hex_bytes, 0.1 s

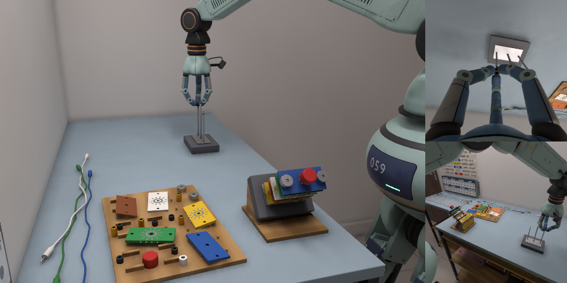R -49 258 1191, 0 100 0, -8 0 -100, 8, tips 0 -11 146, 12 6 146, -10 6 146. Base. Camera 405, 0 32 95, 100 0 0

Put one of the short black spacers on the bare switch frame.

803801878800800800FFF800800800800800800800800800800800800
